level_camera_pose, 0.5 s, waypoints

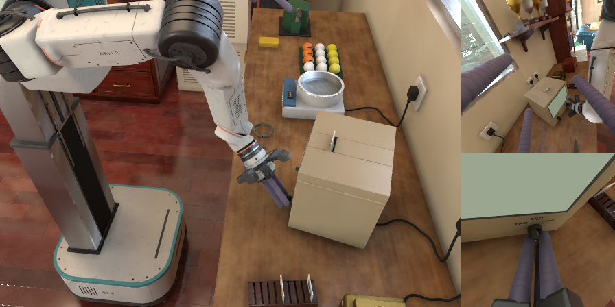R 149 828 633, 58 65 -50, 10 -66 -74, 12. L 115 372 919, 43 7 -90, -90 12 -42, 116. Camera 867, 0 71 70, 100 0 0
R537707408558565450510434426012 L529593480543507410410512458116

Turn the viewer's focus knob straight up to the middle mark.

R538707409565571472504460409000
